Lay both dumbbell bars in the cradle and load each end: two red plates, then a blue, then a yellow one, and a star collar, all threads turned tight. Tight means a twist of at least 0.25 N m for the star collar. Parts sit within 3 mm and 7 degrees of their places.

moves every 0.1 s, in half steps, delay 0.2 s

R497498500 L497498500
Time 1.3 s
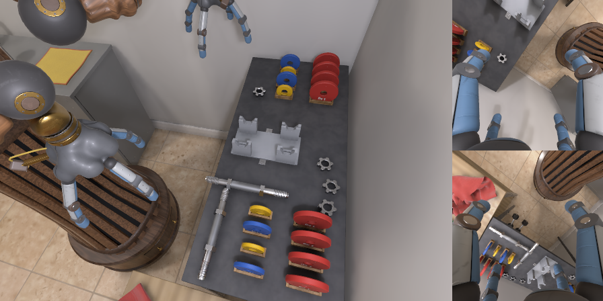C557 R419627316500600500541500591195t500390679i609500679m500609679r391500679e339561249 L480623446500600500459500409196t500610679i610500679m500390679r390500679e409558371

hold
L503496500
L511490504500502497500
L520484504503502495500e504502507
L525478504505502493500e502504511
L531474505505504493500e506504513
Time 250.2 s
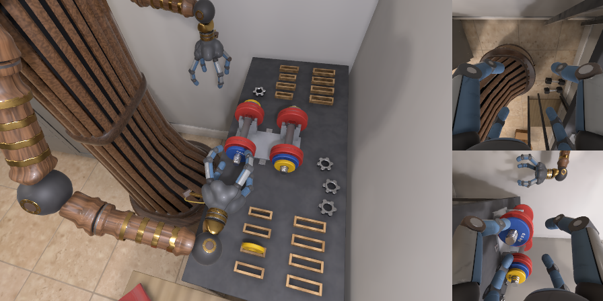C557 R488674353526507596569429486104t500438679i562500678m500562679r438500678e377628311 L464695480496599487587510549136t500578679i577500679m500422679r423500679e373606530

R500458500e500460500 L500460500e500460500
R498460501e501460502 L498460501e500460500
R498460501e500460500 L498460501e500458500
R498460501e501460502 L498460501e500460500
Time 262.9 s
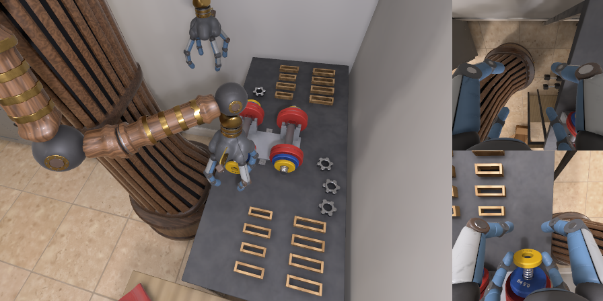C557 R486682343493597475450518585088t500448679i551500678m502555679r445498679e391613330 L464673480496599487587510549136t500578679i577500679m500422679r423500679e373583530

R502498514m484474492r525516492
R502498511
R501498507m484473491r525517491
Rm483473491r526517491
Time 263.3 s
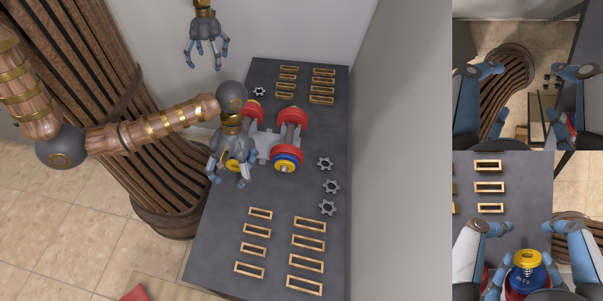C557 R486682346493597475450518585088t500448679i551500678m502555679r445498679e392613332 L464673480496599487587510549136t500578679i577500679m500422679r423500679e373583530

Rr526518491
Rm482472490r527518490
hold
R498496501m482471490r528519490
R500496506
R501498510m481471489
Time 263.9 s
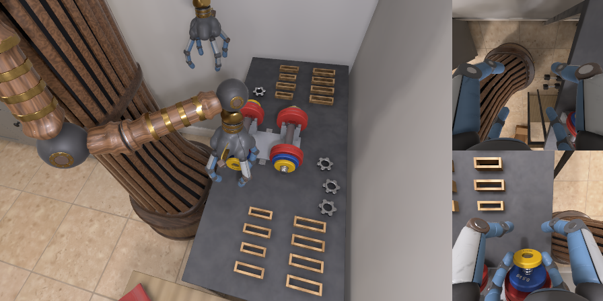C557 R486682347493597475450518585087t500448679i551500678m502555679r445498679e392613332 L464673480496599487587510549136t500578679i577500679m500422679r423500679e373583530

R501498510m481470489r529520489
R501498510
Rm480469488
Rr530521488
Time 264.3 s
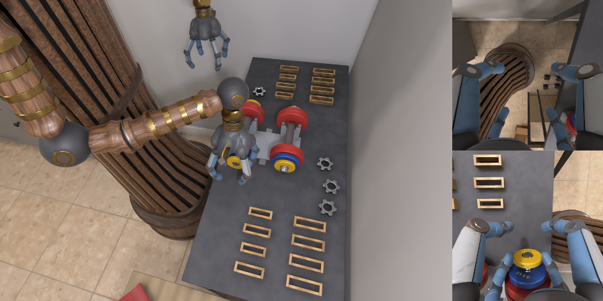C557 R487682348493597475450518585087t500448679i551500678m502555679r445498679e393614333 L464673480496599487587510549136t500578679i577500679m500422679r423500679e373583530

hold
Rm479468488r531521488
Rt500497500i504500500m479471488r528522488
Rt500491500i510500500m478477490r522522490
Rt500486500i515500500m478484491r515523491
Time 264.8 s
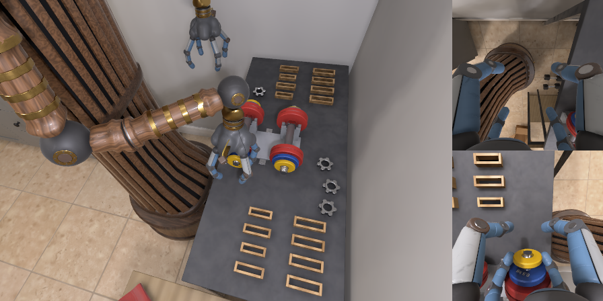C557 R487682349493597475450518585087t500448679i552500678m502555679r445498679e393614334 L464673480496599487587510549136t500578679i577500679m500422679r423500679e373583530

Rt500483500i517500500m477491493r508523493
Rt500483500i518500500m479498495r502521495
Rm482499496r502518496
Rm483499497r501517497
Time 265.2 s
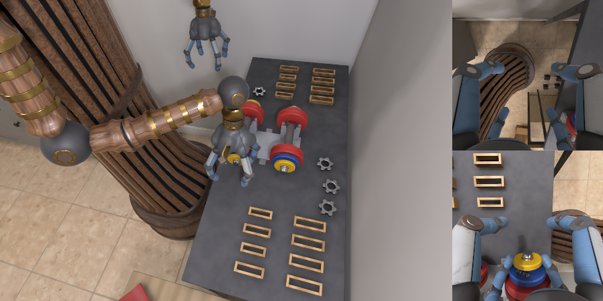C557 R487682349493597475450518585114t500429679i570500679m495563678r436506677e393614334 L464673480496599487587510549136t500578679i577500679m500422679r423500679e373583530

Rm484499498r501513498
Rm486501498r500510499
Rm488502499r499508500
Rm490503499r498507500
